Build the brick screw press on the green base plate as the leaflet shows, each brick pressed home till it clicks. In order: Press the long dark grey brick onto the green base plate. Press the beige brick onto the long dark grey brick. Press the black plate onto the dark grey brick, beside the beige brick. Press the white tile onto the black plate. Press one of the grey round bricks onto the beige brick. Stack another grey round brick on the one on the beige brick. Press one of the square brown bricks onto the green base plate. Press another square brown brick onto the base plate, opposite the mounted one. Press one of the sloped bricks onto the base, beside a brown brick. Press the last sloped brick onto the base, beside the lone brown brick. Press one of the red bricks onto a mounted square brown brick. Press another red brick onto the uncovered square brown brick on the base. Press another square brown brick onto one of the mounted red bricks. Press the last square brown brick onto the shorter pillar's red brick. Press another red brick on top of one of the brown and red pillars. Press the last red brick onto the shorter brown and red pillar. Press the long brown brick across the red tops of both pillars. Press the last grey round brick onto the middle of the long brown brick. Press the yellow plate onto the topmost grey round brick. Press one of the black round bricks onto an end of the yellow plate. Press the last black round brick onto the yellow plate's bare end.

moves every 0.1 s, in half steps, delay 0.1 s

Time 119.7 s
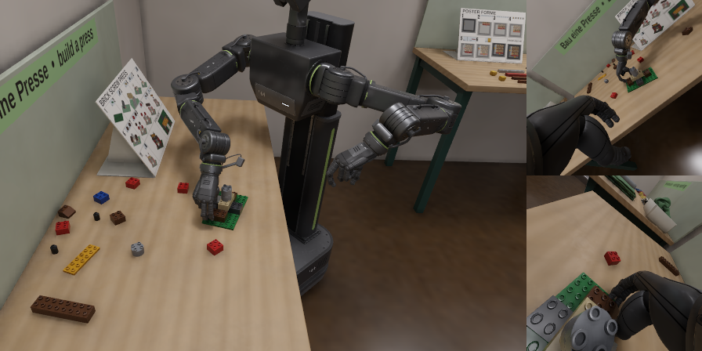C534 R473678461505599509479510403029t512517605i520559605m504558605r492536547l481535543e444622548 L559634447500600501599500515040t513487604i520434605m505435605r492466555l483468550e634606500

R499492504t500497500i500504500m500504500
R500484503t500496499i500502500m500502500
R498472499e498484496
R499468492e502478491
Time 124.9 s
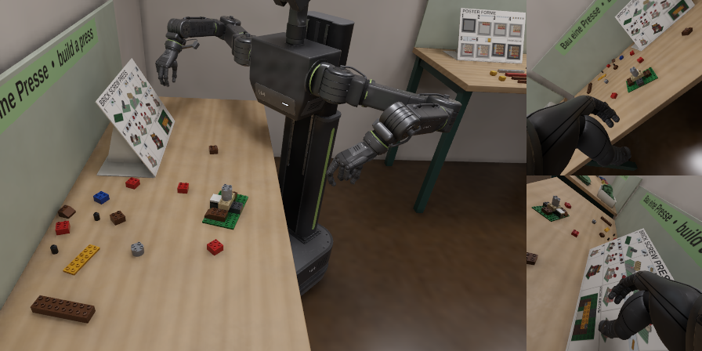C534 R418633601501600501457501410034t513516605i520562605m506563605r492534555l482532550e468600679 L559634448500600501599500515040t513487604i520434605m505435605r492466555l483468550e634605500

R516494643500504500500
R513500628500504500500e605504508
R507506606500504500500e579494502
R502508577e548488499
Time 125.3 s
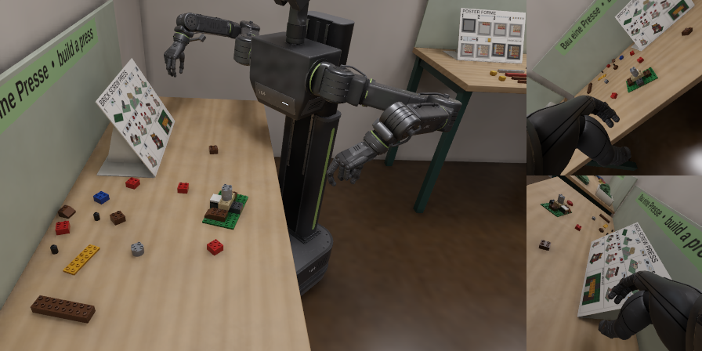C534 R421632623500600500455500411034t513516605i520562605m506563605r492534555l482532550e489604683 L560634448500600500599500515040t513487604i520434605m505435605r492466555l483468550e634605500

R498508552500502500500
R495506529
R497504513
hold
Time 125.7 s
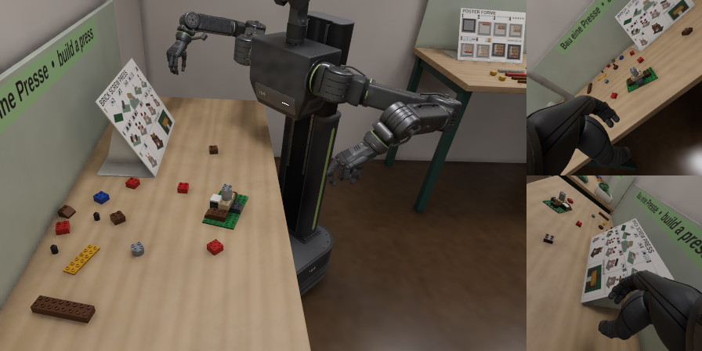C534 R421634632500600500454500411034t513516605i520562605m506563605r492534555l482532550e495603683 L560634448500600500599500515040t513487604i520434605m505435605r492466555l483468550e634605500

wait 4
R498500499
hold
hold
B500501498
B500503493
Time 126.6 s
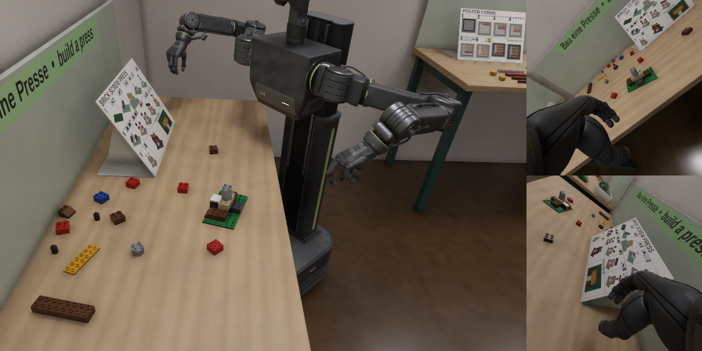C534 R420634632500600500454500411034t513516605i520562605m506563605r492534555l482532550e495603683 L559634448500600500599500515040t513487604i520434605m505435605r492466555l483468550e634605500

B500505486
B500508478
B501512471
B501515463
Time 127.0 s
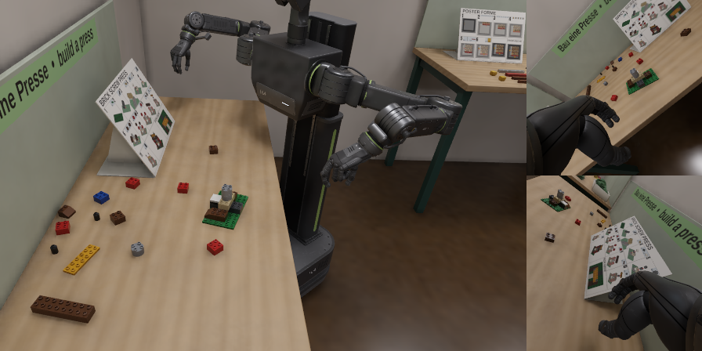C534 R425634636500600500450500414034t513516605i520562605m506563605r492534555l482532550e500603683 L555634445500600500599500510040t513487604i520434605m505435605r492466555l483468550e632605495

R499500497 B501517456
B501520449
B501522444
B501524438
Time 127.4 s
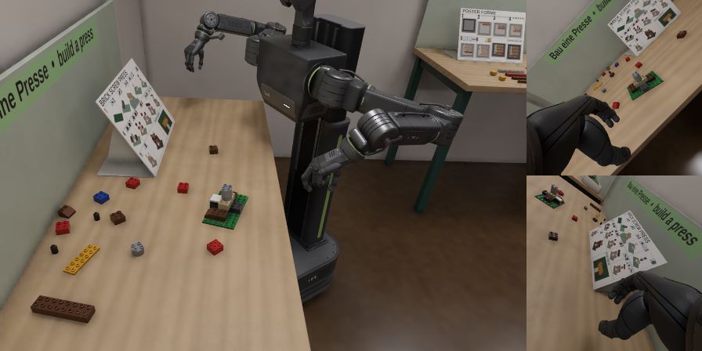C534 R438634645500600500438500421034t513516605i520562605m506563605r492534555l482532550e518603681 L541634438500600500600500497040t513487604i520434605m505435605r492466555l483468550e625605478

B502526432
B503529427
B503530424
B502531421
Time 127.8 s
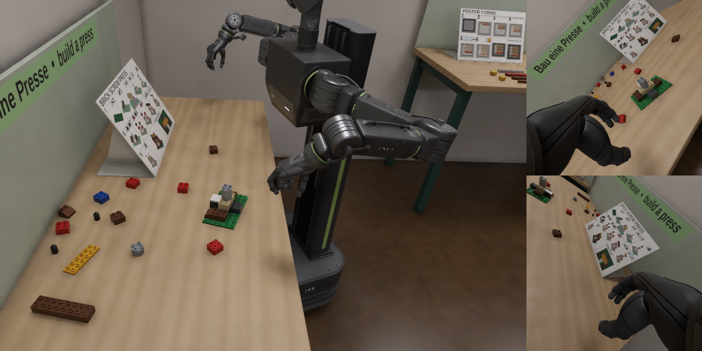C534 R460634655500600500424500435034t513516605i520562605m506563605r492534555l482532550e545603675 L520634432500600500597500477040t513487604i520434605m505435605r492466555l483468550e610605455

B502532418
B503533415
B503534414
B503534414
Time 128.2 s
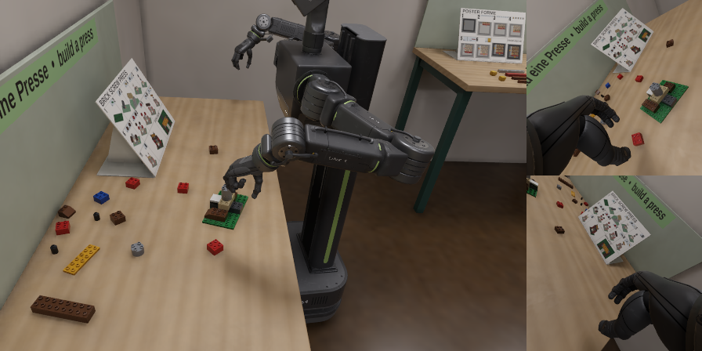C534 R489634661500600500410500456034t513516605i520562605m506563605r492534555l482532550e575603660 L493634430500600501589500454040t513487604i520434605m505435605r492466555l483468550e587605431

B503534414
B503533414
B503533416
B503532418
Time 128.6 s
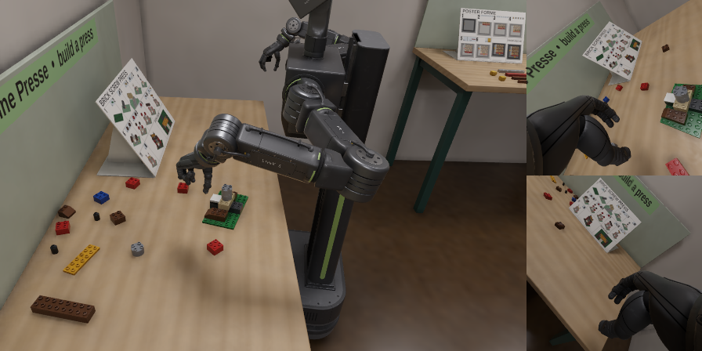C534 R519634659500600500402500479034t513516605i520562605m506563605r492534555l482532550e602603637 L465634435500600501574500433040t513487604i520434605m505435605r492466555l483468550e556605412

B503531421
B503529424
B502528429
B502526434
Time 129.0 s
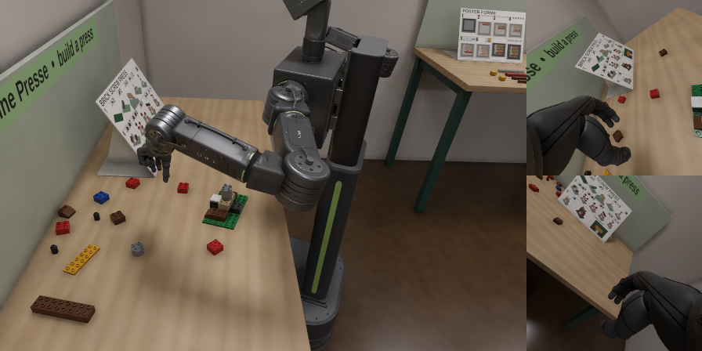C534 R545634651500600500400500502034t513516605i520562605m506563605r492534555l482532550e622603610 L441634445500600501557500418040t513487604i520434605m505435605r492466555l483468550e524605402

B502524439
B501522444
B501519451
B501516458
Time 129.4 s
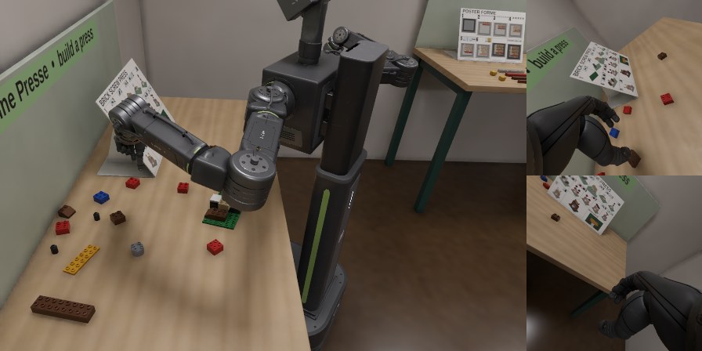C534 R563634641500600500402500520034t513516605i520562605m506563605r492534555l482532550e632603586 L425634456500600501542500409040t513487604i520434605m505435605r492466555l483468550e498605400

B501514464
B500511471
B500508479
B500505488
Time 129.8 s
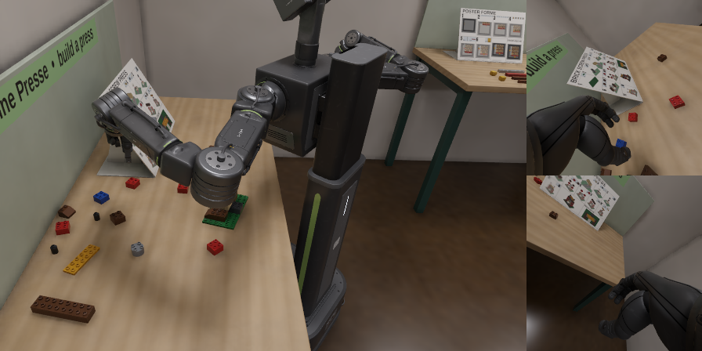C534 R573634635500600500404500529034t513516605i520562605m506563605r492534555l482532550e636603572 L417634464501600501533500406040t513487604i520434605m505435605r492466555l483468550e483605401

B500502495
hold
hold
hold
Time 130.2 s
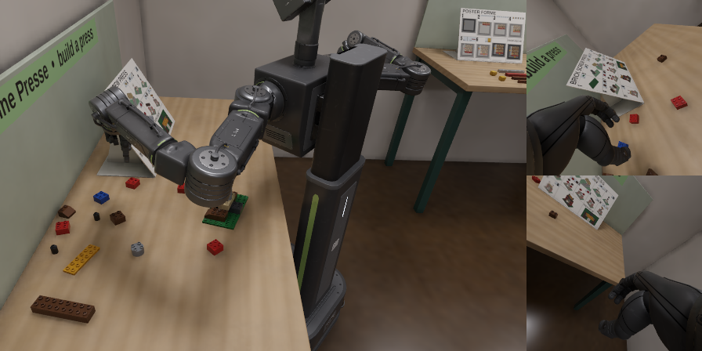C534 R574634634500600500405500531034t513516605i520562605m506563605r492534555l482532550e637603568 L416634466500600500532500405040t513487604i520434605m505435605r492466555l483468550e480605401

hold
L480496496497506503500t500502500i500498500m500498500e486488502
L458496493495514507500e464478509
L428516487490524512500
L407542485488532517500
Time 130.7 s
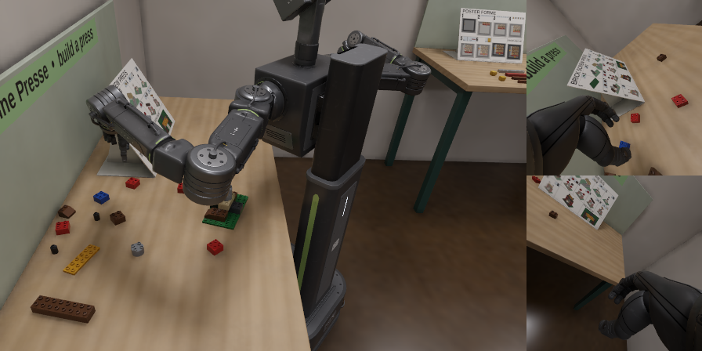C534 R574634634500600500405500531034t513516605i520562605m506563605r492534555l482532550e637603569 L414633465499600499529500404043t513488604i520433605m505433605r492466555l483468550e478603401

L396566482486536521500
L395580480488538522500
L399588479488538525500
L402594479489538526500
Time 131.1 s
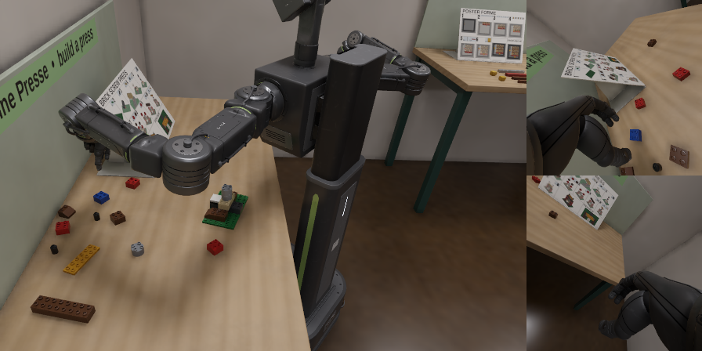C534 R574634634500600500405500531034t513516605i520562605m506563605r492534555l482532550e637603569 L398642462489599494510496401044t513489604i520433605m505433605r492466555l482468550e466602406

L405598479490536528500
L410598480492536527500
L424588483493530525500
L443574485495524521500
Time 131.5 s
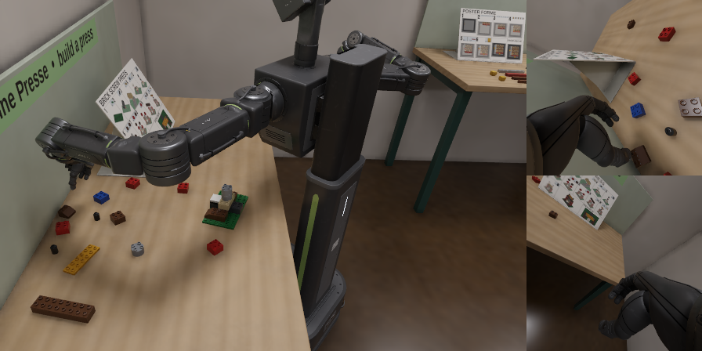C534 R574634634500600500405500531034t513516605i520562605m506563605r492534555l482532550e637603569 L381657459474596494490491401044t513489604i520433605m505433605r492466555l482468550e455602412

L462552492495518515500
L478536493497512511500
L489520497
hold
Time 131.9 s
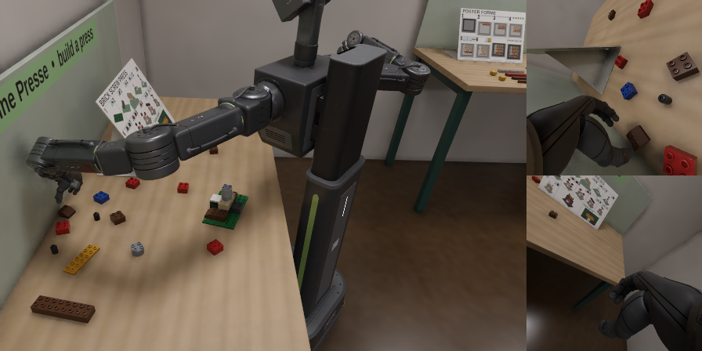C534 R574634634500600500405500531034t513516605i520562605m506563605r492534555l482532550e637603569 L373668457465594495479487403044t513489604i520433605m505433605r492466555l482468550e448603417

hold
hold
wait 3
L499498501
hold
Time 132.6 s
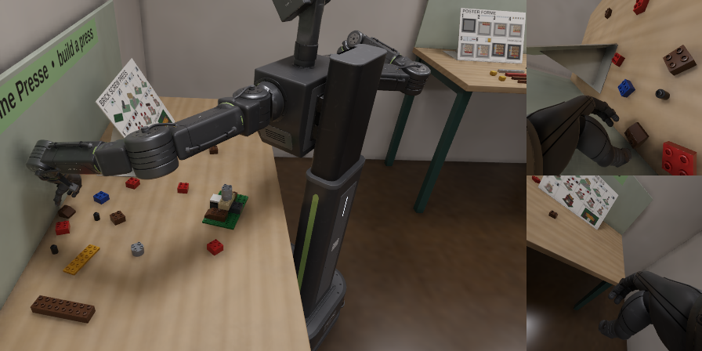C534 R574634634500600500405500531034t513516605i520562605m506563605r492534555l482532550e637603569 L372669457464593495478487403044t513489604i520433605m505433605r492466555l482468550e448603417

hold
L500500500
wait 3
L496518501500498500500
L491538503
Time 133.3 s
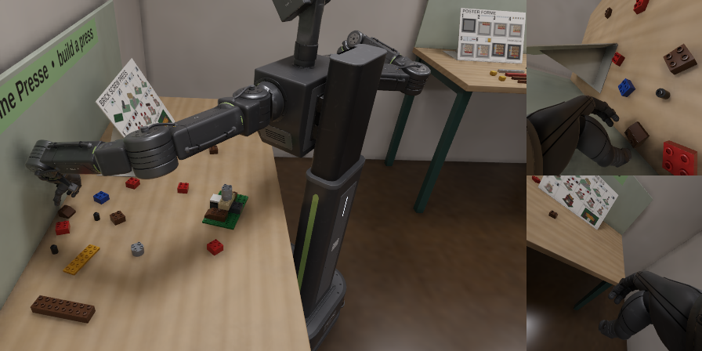C534 R574634634500600500405500531034t513516605i520562605m506563605r492534555l482532550e637603569 L372669457464593495478487403044t513489604i520433605m505433605r492466555l482468550e448603417

L489552502
L491552503500498500500
L496542501
L500530500
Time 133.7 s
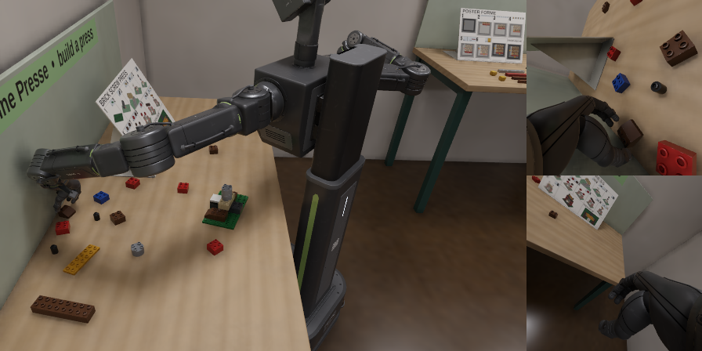C534 R574634634500600500405500531034t513516605i520562605m506563605r492534555l482532550e637603569 L370676457464593495479487403044t513489604i520433605m505433605r492466555l482468550e445604420

L501518499
hold
hold
hold
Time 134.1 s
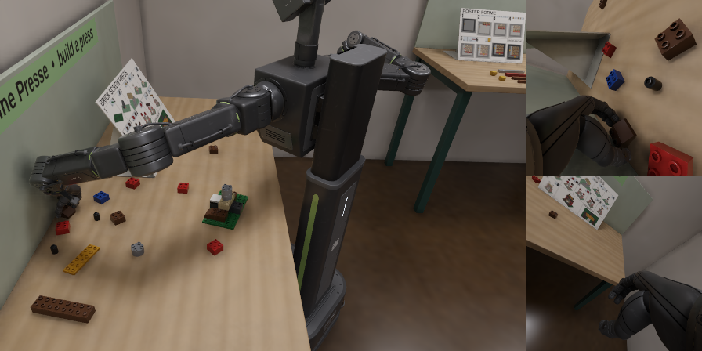C534 R574634634500600500405500531034t513516605i520562605m506563605r492534555l482532550e637603569 L370680457464593495480487403044t513489604i520433605m505433605r492466555l482468550e443605421

L499504501500496500500t500497500i500502500m500503500
L499504501500494500500t500495500i500505500m500505500
Lt500495500m500505500
L497504500t500495500i500505500m500505500
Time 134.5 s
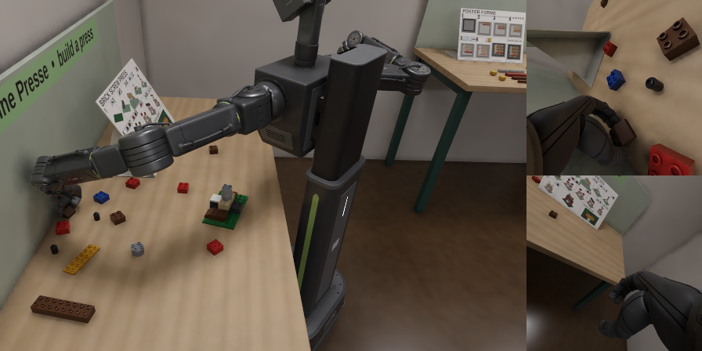C534 R574634634500600500405500531034t513516605i520562605m506563605r492534555l482532550e637603569 L370680458464593495482488402037t513486604i520436605m505436605r492466555l482468550e444605421

L499504499t500496500i500504500m500505500
Lt500496500i500504500m500505500
Lt500501500i501504500m500500499
L500502497i501504500m500499500
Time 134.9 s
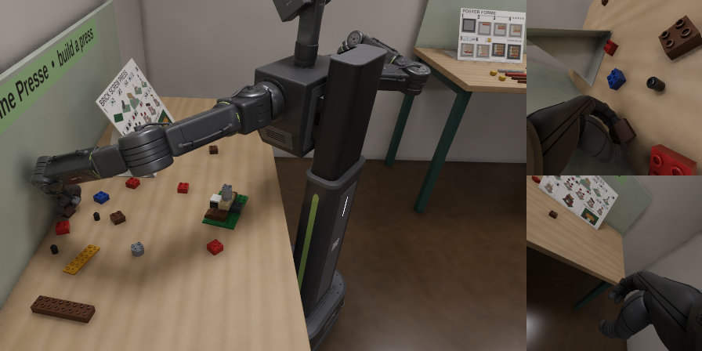C534 R574634634500600500405500531034t513516605i520562605m506563605r492534555l482532550e637603569 L370680458464593495483488402030t513483605i519439605m505440606r492466555l482468550e443605421

L500496497i500504500
L503486497i500504500
L516472499500508500500t501491499i500502500m500503499
L537458501500516500500t502478495i499507498m500510497r500500498l500499499
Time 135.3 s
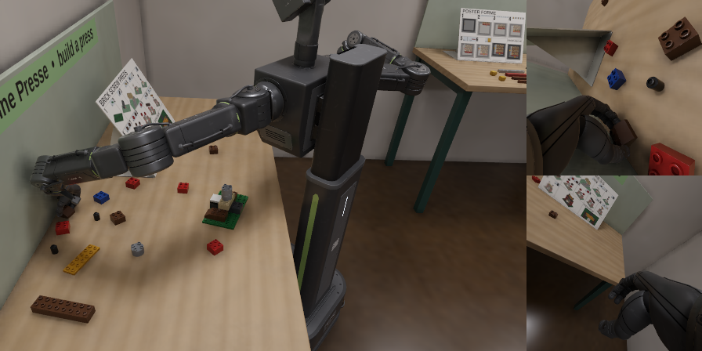C534 R574634634500600500405500531034t513516605i520562605m506563605r492534555l482532550e637603569 L370679457464593494482487402031t512485605i520442605m505439605r492466555l482468550e444605421

L568454505500528500500t502477494i499508498m500510497l500500498
L596460506500536500500t502478493i498511496m499510496r500500497
L613470507500544500500t502476492i498514496m499512496l501500498
Re499500499 L621480507500546500500t502473490i498515495m499514495r500500498l501500498e570496452
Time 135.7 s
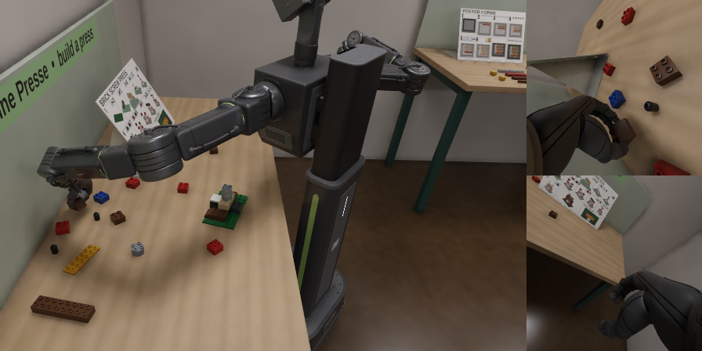C534 R574634634500600500405500531034t513516605i520562605m506563605r492534555l482532550e637603569 L381673458463593500468487406026t513480604i519441605m505441605r492466553l482467548e450603415

L624488507499546499500t503470488i499517494m500515494r500500498e569500460
L627496508500546497500t503469487i499518494r500500498l500500498
L626504509500546497500r500500498
L626510509501548499500m499516493r500500498l500500498
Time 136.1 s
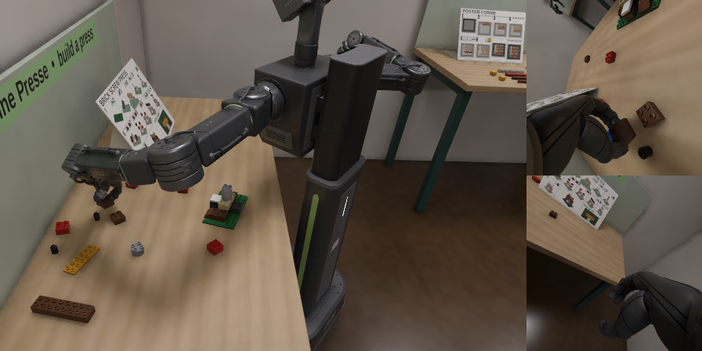C534 R574634634500600500405500531034t513516605i520562605m506563605r492534555l482532550e637603569 L401671460464593508445486418026t513480604i521442605m506441605r492467550l483467545e462602408

L623518509501546499500
L619524507500546497500
L602530507500540497500r500499499l500499499
L578530504500532497500
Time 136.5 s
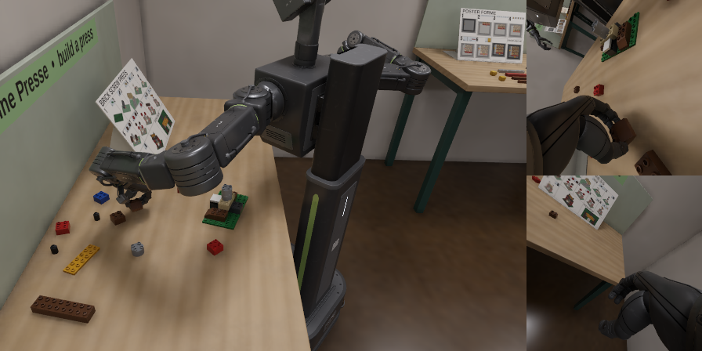C534 R574634634500600500405500531034t513516605i520562605m506563605r492534555l482532550e637603569 L421674461467593517426486434026t513480604i521442605m506441605r492467549l482467544e472601403

L552528503500522497500
L532522503500514497500
L517520501t502476492i498513496m499512496r499499499l500499499
L507518502501504499500t502478493i498512496m499511496
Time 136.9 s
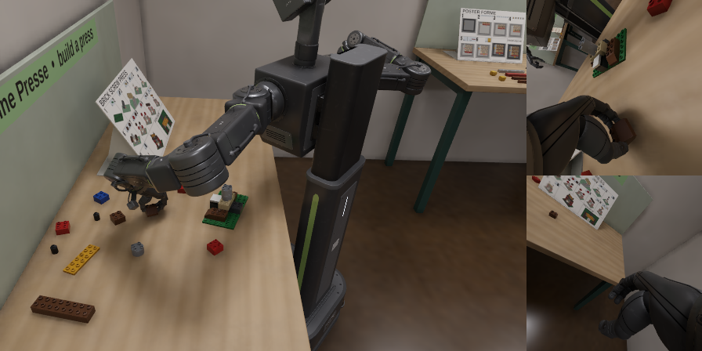C534 R574634634500600500405500531034t513516605i520562605m506563605r492534555l482532550e637603569 L430678462470593521418487444026t513480604i521442605m506441605r492466548l482466543e474600402

L501516501
L500512500r500499499
hold
Lt502475492i498512497r500499500
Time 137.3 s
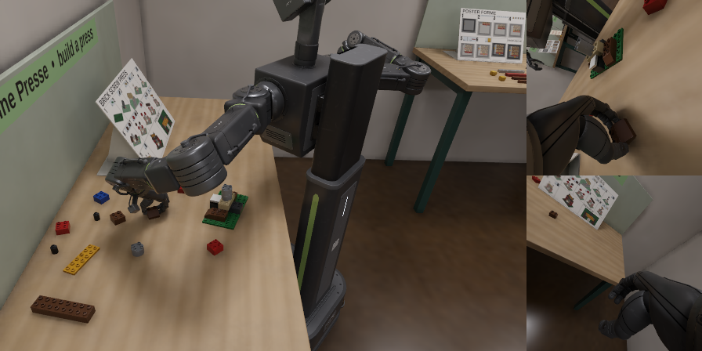C534 R574634634500600500405500531034t513516605i520562605m506563605r492534555l482532550e637603569 L430680462471593522417487445026t513481604i520442604m505442604r492465547l482465542e473600403

Lt503472490i498514496m500512496
Lt503468487i498515495m500513495
Lt504467487i498516495m500514495
hold
Lt501483495i500508498m500507498
L500502500t500500499i501500500m499500500
L500500500t500501500i500499500m500499500
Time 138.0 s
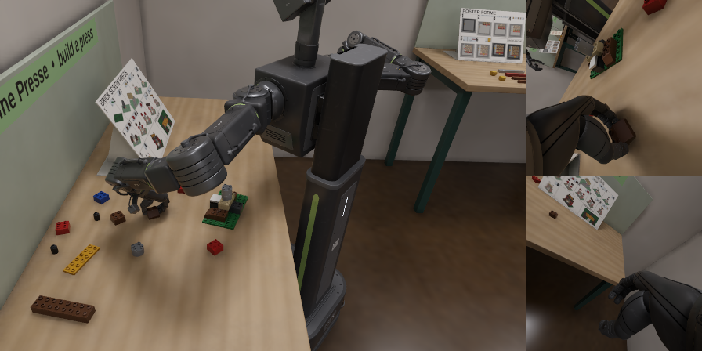C534 R574634634500600500405500531034t513516605i520562605m506563605r492534555l482532550e637603568 L430680462471593522417488445026t512481604i519442604m505442604r492464547l482465542e473600403

Lt500501500i500498500m500498500
Lt500501500i500497500m500498500
Lt500501500i500497500m500497500
L499496501i500497500m500498500
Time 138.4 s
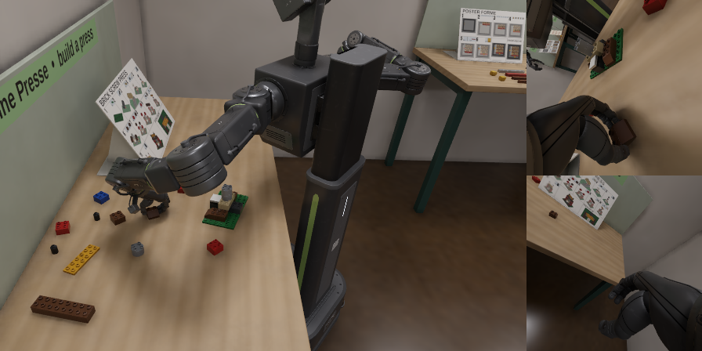C534 R574634634500600500405500531034t513516605i520562605m506563605r492534555l482532550e637603569 L430680462471593522417487445032t512484604i519441604m505440604r492464547l482465542e473600403

L500488500i500497501m501500500
L497476506499496501500t500501500m500501500r500500501l500500501
L494460511497490500500i501500500m500500501l500501501e513502493
L483450532496474498500t501500500m500499501r500502505l500501503
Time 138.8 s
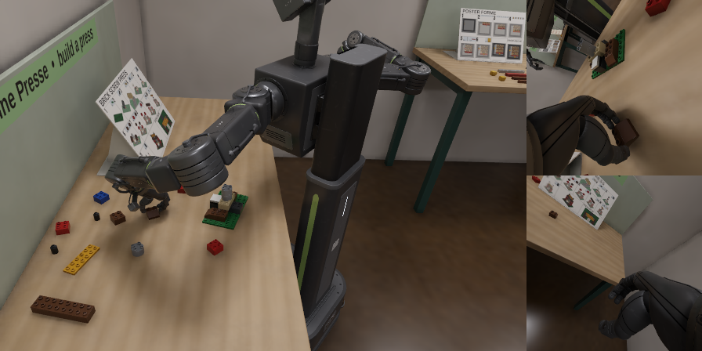C534 R574634634500600500405500531034t513516605i520562605m506563605r492534555l482532550e637603569 L430678462471593521418487444035t512485604i519437605m505439604r492464548l482465543e474600403

L468444560496454496500r500501503l501502504
L453448585495438494500t500499500m500499500r500502504l501501505
L442458600493428493500i500499501r500502503
L445474597496432493500r500501503
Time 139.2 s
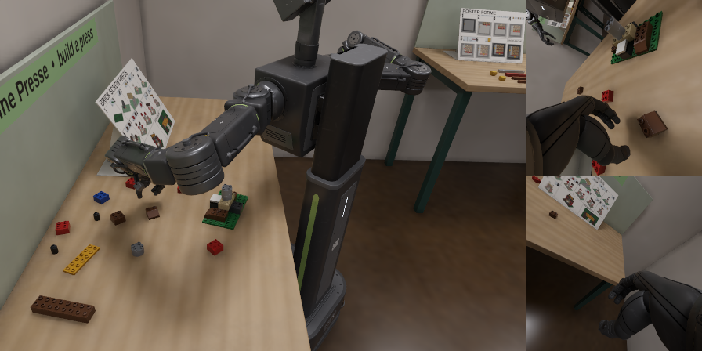C534 R574634634500600500405500531034t513516605i520562605m506563605r492534555l482532550e637603568 L425669471469594510435486426035t513485604i520438605m505438605r492466552l482467548e472600403

L454494583497442494500l500500501
L470504558500460494500l500500501
L483506532500476497500r500499501l500500501
hold
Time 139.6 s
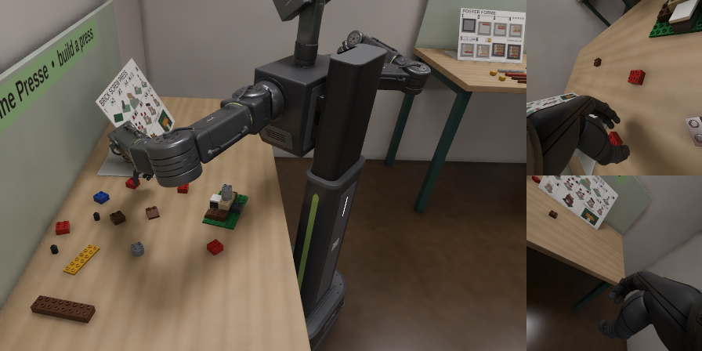C534 R574634634500600500405500531034t513516605i520562605m506563605r492534555l482532550e637603568 L418668484471596498460486409035t512485604i520437606m505437605r492467554l482467549e461600408

hold
L500500500501500501500
hold
hold
